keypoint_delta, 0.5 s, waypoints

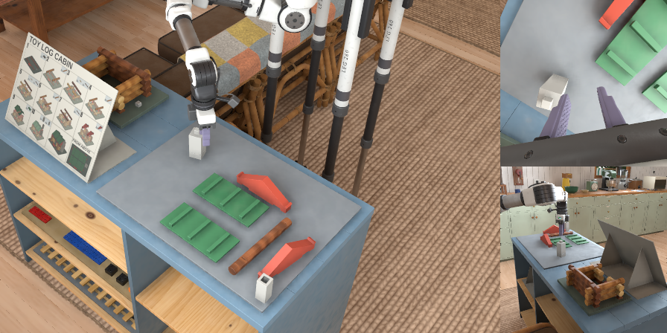R -72 1216 1362, 2 100 1, 22 0 -98, 40. Base. Camera 1360, 3 70 71, 100 -5 0

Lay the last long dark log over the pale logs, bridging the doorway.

R616544335479501493521500511 B500500500
